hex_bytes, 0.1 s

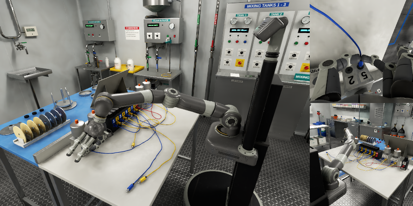R -354 617 728, -34 91 -24, -43 -38 -82, 0, tips 0 -14 158, 30 106 171, 0 9 160, -30 106 171. Base. Camera 668, -1 42 91, 100 2 0

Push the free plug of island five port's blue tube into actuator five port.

80080080072880D80CFFF8008008008008008008008008008007DC810800800800
